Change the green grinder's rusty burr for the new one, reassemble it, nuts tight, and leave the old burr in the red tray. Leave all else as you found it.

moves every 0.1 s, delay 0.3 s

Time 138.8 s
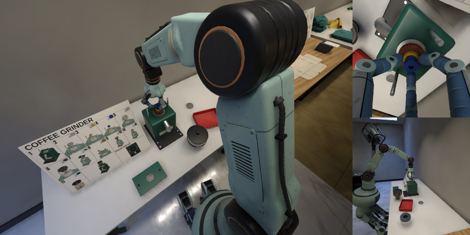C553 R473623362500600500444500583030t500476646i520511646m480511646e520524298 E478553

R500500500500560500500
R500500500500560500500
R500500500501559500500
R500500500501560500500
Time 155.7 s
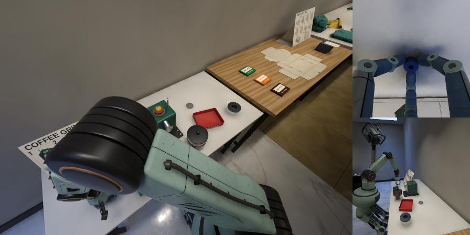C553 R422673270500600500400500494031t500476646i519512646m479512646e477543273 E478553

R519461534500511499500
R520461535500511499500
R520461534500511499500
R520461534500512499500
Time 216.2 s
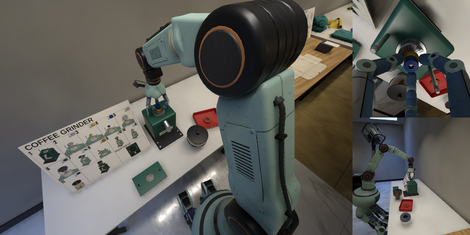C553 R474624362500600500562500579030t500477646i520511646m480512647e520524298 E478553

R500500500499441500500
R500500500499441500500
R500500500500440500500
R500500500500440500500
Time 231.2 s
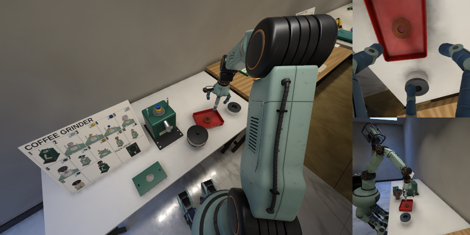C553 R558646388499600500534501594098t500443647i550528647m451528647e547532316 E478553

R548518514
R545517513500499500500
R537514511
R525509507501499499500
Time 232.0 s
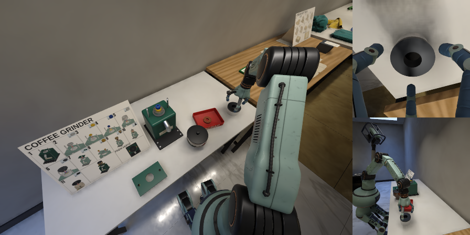C553 R594659399500600500530500595098t500443647i550528647m450528647e566551330 E478553

R499506501
R499513502
R500520502
R500523501
R500521501
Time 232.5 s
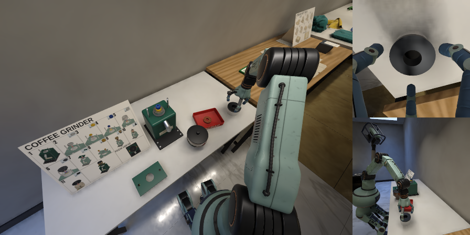C553 R594660399500600500530500595098t500443647i550528647m450528647e567552330 E478553

R500515500
R500508500
R500502500
hold
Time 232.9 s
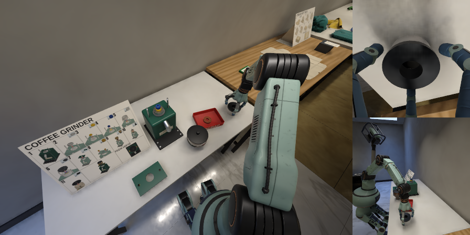C553 R594669400500600500530500595098t500443647i550528647m450528647e568557333 E478553

hold
Rt500506500i496498500m505498500
hold
Ri496498500
Ri496498500m504497500
Rt500502500i496498500m504497500
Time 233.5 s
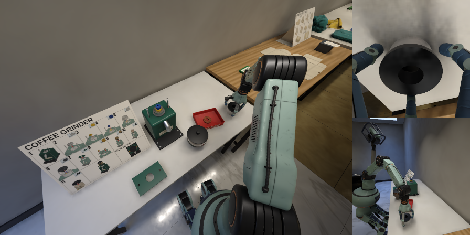C553 R594671400500600500530500595097t500444647i549528647m451528647e568558334 E478553

Rt500504500i496498500m504497500
Rt500504500i496498500m504497500
Rt500505500i496497500m504498500
Rt500499500i496497500m500501500
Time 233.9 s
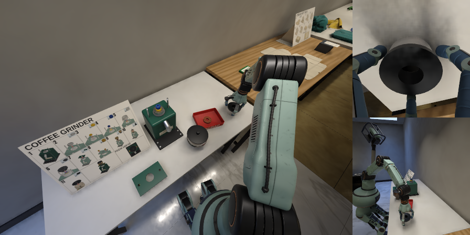C553 R594671400500600500530500595086t500449647i544526647m457525647e568558334 E478553

Rt500501500i499500500m501500500
Rt500509499i489494498m511493498
Rt500519497i479488495m523486495
Rt500525494i471483490m530482490
Ri472484491m529482491
R500494499
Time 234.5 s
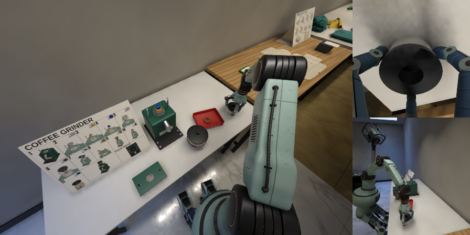C553 R594671400500600500530500595078t500452647i540523647m459524646e568558334 E478553

R499485499500499500500
R493473498500497500500
R482462495500494500500
R471456492500492500500
R464457489500492500500
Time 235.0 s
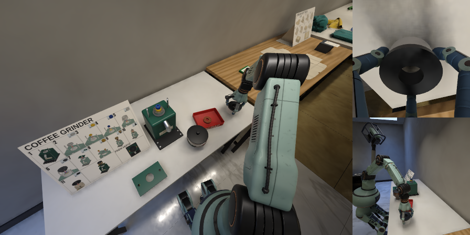C553 R594668399500600500529500596076t500453646i539523646m460524646e568556333 E478553

R461458488500492500500
R461459488499492500500
R461460488499492500500
R462460489500492500500
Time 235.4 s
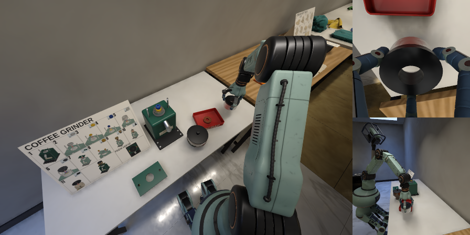C553 R581650395500600501518499598076t500453646i539523646m460524646e560543326 E478553

R461459489500492501500
R461459488499492501500
R461459488499491500500
R461459489500491500500
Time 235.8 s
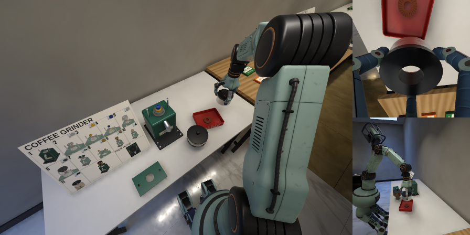C553 R564633390501600501506499600076t500453646i539523646m460524646e551531315 E478553

R460460489500492500500
R459461488499492501500
R459465487499492501500
R456467487500492500500m528481491
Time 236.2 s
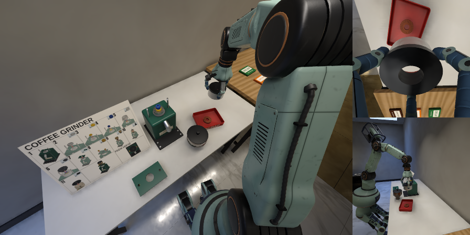C553 R547616385501600501493499600076t500453646i539523646m460524646e544523304 E478553

R453469487500492500500
R452472486500491501500
R452478486500492501500
R449481485500492501500
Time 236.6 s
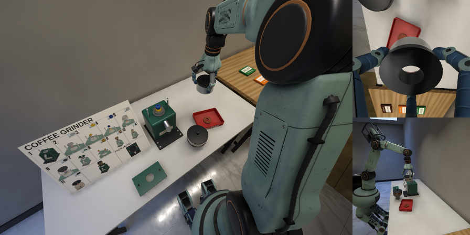C553 R529601379501600500481500598076t500453646i539523646m460524646e539518296 E478553

R448485484499492500500
R447488485499491500500
R447492485500491501500
R447495484500492501500
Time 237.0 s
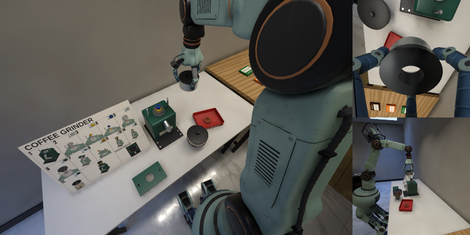C553 R507592372500600500469500595076t500453646i539523646m460523646e535516291 E478553

R451504485500492501500
R454516487500492501500
R468531491500492501500
R486545496499492501500
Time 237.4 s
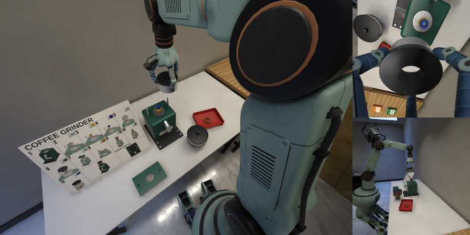C553 R484590365501600500457500590076t500453646i539523646m460523646e529517290 E478553

R498553499499492500500
R501554501500494500500
R501546500500496501500
R501533500
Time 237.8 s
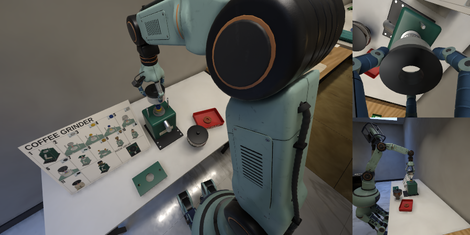C553 R473606362500600500446500584076t500453646i539523646m460523646e523520293 E478553

R501519500
hold
R500500499
hold
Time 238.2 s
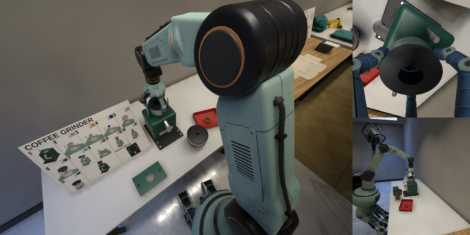C553 R473624362500600499442500582076t500453646i539523646m460523646e520524298 E478553

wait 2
R500499500
R500500500
R500502500
R500503500
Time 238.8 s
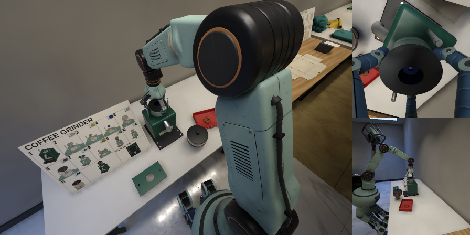C553 R473625362500600500442500582076t500453646i539523646m460523646e520524299 E478553

R501503500i473483491m528480491
R501503500
R500503500
R500503500
